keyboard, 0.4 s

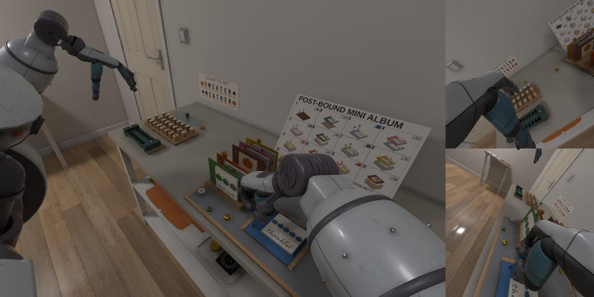R 73 491 415, -2 100 3, -48 -4 88, 3, tips 24 40 134, 27 71 137, 9 56 78. L -423 270 823, 0 100 0, -76 0 -65, 119, tips 21 14 152, 30 -130 154, 6 -130 154. Base. Camera 1353, -2 55 83, 100 3 0

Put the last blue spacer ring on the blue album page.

R> f7 x3
